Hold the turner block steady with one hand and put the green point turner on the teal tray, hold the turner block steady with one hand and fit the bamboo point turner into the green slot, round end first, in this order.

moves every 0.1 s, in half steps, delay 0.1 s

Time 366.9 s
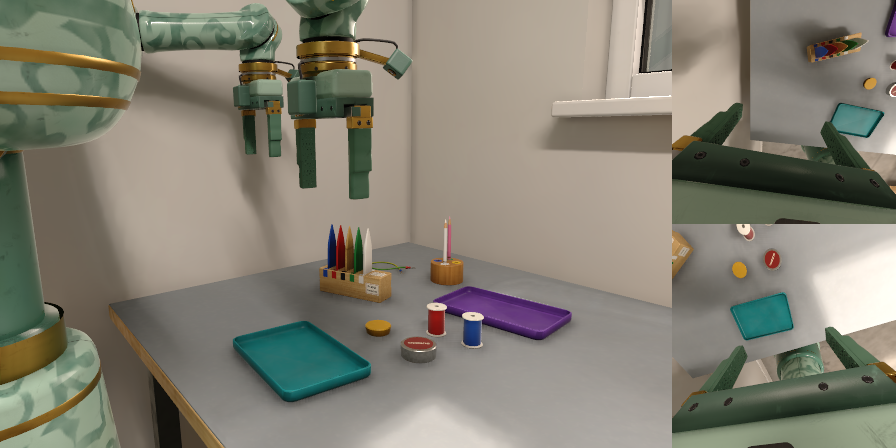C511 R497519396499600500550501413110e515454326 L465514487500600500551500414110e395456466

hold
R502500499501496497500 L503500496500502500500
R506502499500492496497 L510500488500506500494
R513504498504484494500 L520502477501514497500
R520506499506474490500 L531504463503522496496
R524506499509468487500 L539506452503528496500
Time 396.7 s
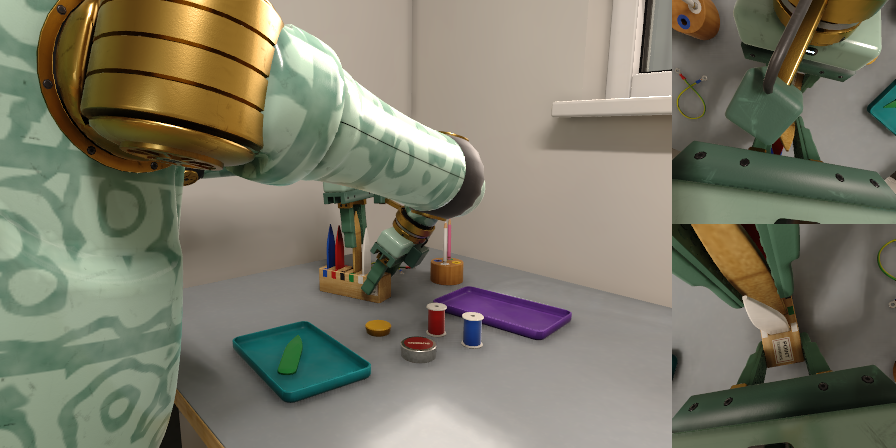C511 R514574472455584530556500583044e527515385 L507555477507600495443500418024e435512457

hold
L499502498
L499508498
L500520500
L500526500
L499526498
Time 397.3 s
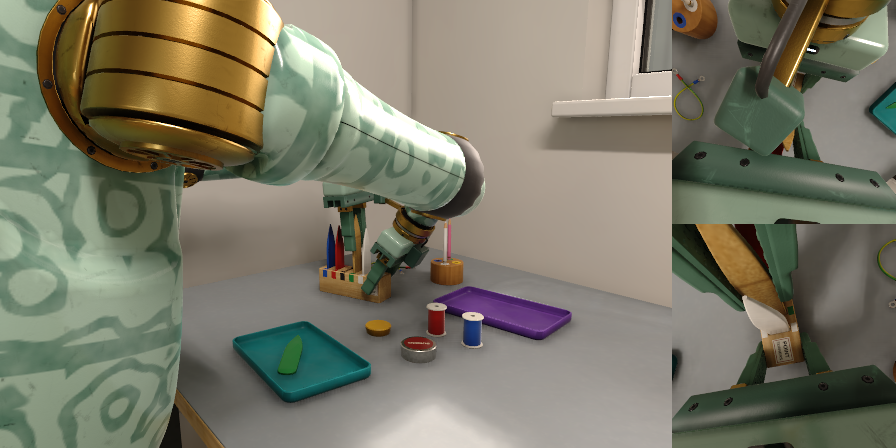C511 R514574472455584530556500583044e527515385 L507559477507600495443500418024e435514457

L499520498
L499514498
L499508498
hold
hold
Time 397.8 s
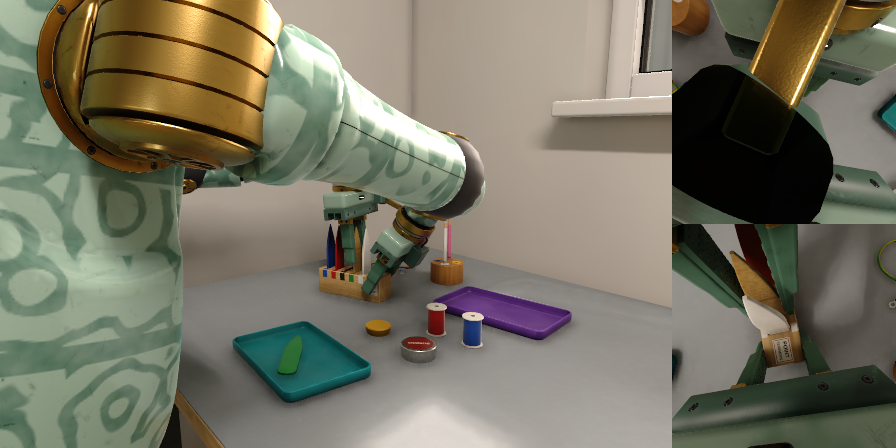C511 R514574472455584530556500583044e527515385 L507563477508600495443500418024e435516456

hold
L500500500498502501514
hold
L499498498500500500500
hold
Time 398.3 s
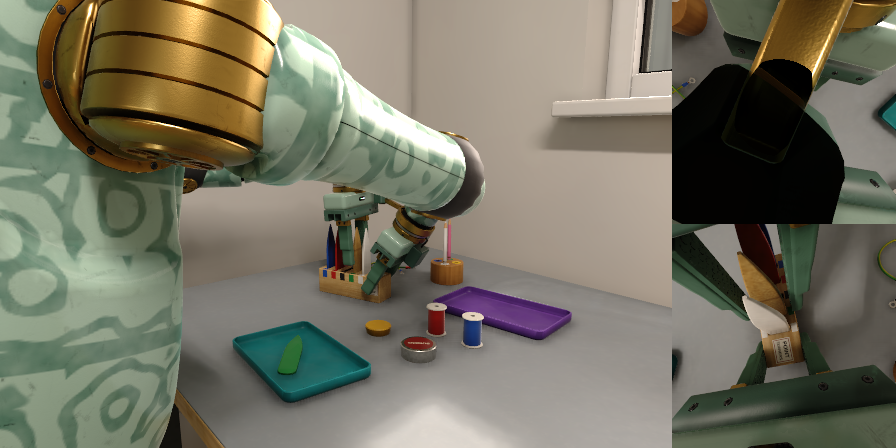C511 R514574472455584530556500583044e527515385 L507563477507600495443500418038e435515456

L500494500500500500503
L500486500
R500500500500500500522 L499468498500500500504
L499448498
L500430500
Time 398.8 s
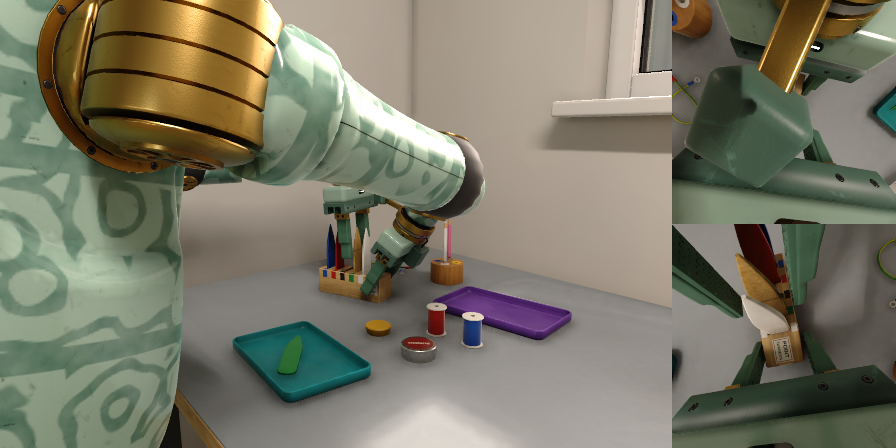C511 R514574472455584530556501583066e527515385 L507557477507600495443500418045e435513457

L500416500
R499494498 L500412500501500502504
R501488497 L499412498
R506476495502500499506 L499426498
R512462492e522476487 L499448498
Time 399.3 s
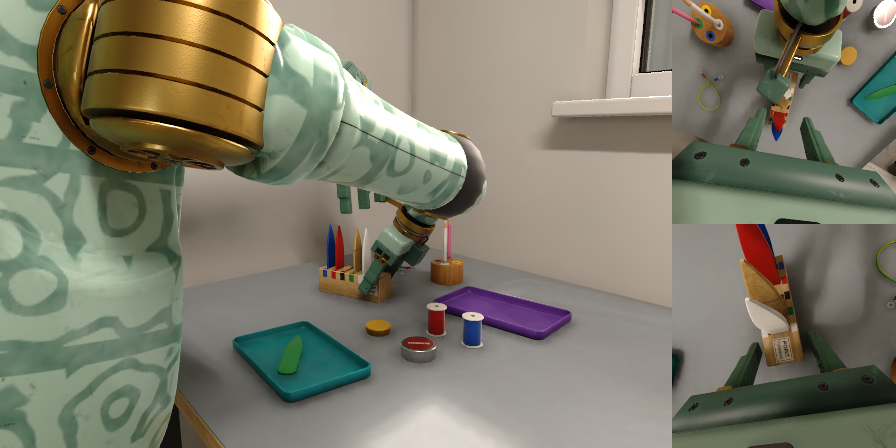C511 R515571472455584531556500583072e529514384 L507534477507600495443500418049e437501458

R514448489500500500504e527468487 L500470500
R518432487
R518428487500500500503 L499496498
R516424488
R514436489
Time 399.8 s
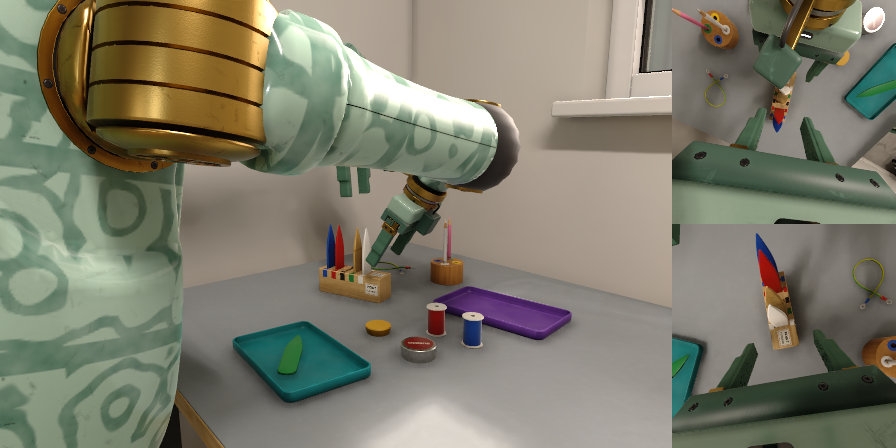C511 R519553468456584531557499582079e536505379 L507532477507600495443500418049e438498458

R509454491
R505474496
hold
hold
hold
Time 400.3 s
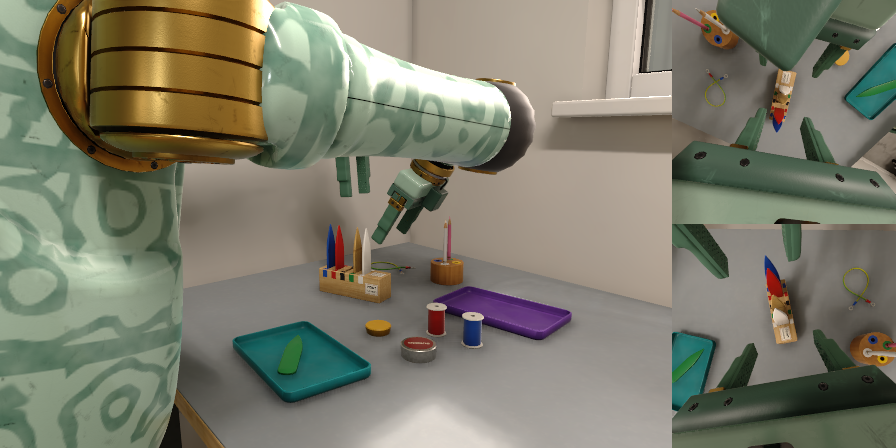C511 R521549468455584531556500583079e537502378 L507532477507600495443500418049e438498458

hold
hold
hold
hold
hold
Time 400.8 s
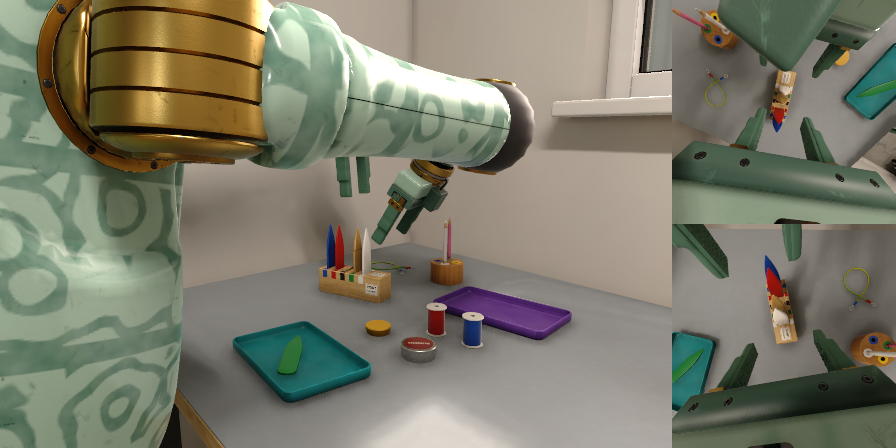C511 R520549468455584531556500583079e537502378 L507532477507600495443500418049e438498458

hold
hold
hold
hold
hold
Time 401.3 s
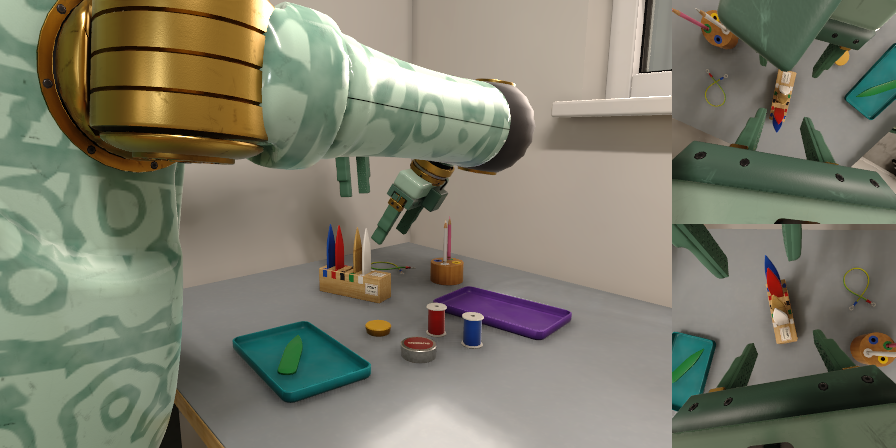C511 R520549468455584531556500583079e537502378 L507532477507600495443500418049e438498458

done
